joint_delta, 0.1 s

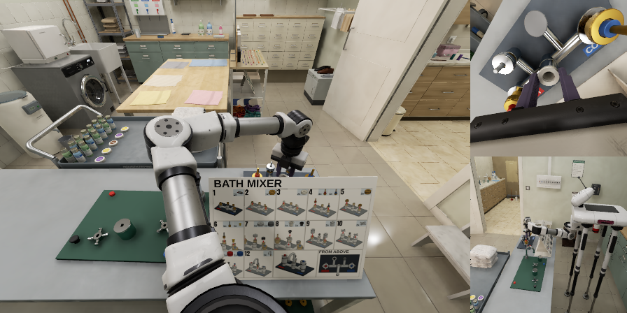R joints -29 105 97 100 77 80 -36, 720 -186 956, 0 0 -100, -55 -84 0, 34. Torso joints 663. Base. Camera 254 0 1462, 75 0 -66, 0 -100 0

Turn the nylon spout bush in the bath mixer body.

R501511511503491487336494 B500500500
